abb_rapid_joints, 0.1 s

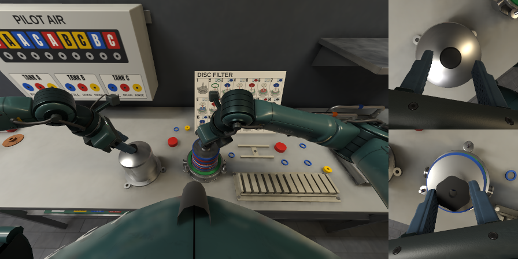R joints 67 31 -72 125 -123 93 57, 405 -47 190, 35 18 -92, 47 -88 1, 41. L joints 110 71 -118 129 -94 56 7, 393 219 186, 25 -30 -92, -77 -63 0, 53. Torso joints 491. Base. Head 0 47. Camera 109 0 559, 68 0 -73, 0 -100 0
T_ROB_R: MoveAbsJ [67.4,31.5,-72.1,124.9,-123.3,93.5,57.3], vmax, fine, tool0;
T_ROB_R: g_MoveTo 41.2;
T_ROB_L: MoveAbsJ [109.6,71.1,-118.0,129.3,-94.0,56.0,7.3], vmax, fine, tool0;
T_ROB_L: g_MoveTo 52.6;
Set_torso [491.0];
Set_base [0.0,0.0,0.0];
Set_head [0.0,46.9];

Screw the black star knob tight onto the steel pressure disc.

T_ROB_R: MoveAbsJ [67.0,30.9,-72.6,122.9,-124.3,92.3,56.2], vmax, fine, tool0;
T_ROB_R: g_MoveTo 31.5;
